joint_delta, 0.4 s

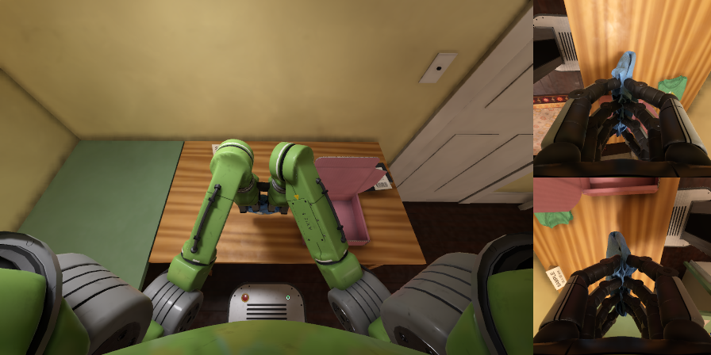R joints -29 -44 88 79 118 152 -34, 379 -27 266, 14 9 -99, -99 0 -14, 2, tips 19 -6 146, 18 12 147, -18 6 147, -18 -7 145. L joints -26 -45 88 82 65 -153 -89, 380 47 267, 14 -9 -99, 99 0 14, 2, tips 18 9 145, 18 -9 146, -18 -6 147, -18 9 146. Torso joints 806. Base. Head 0 57. Camera 102 2 839, 54 0 -84, 0 -100 0

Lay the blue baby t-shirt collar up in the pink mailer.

R499499502499498501500498t500528482i500460472m500459469r500537475 L501499500501500500500498t500475485i500539473m500540469r500461473 B459389500 E500500
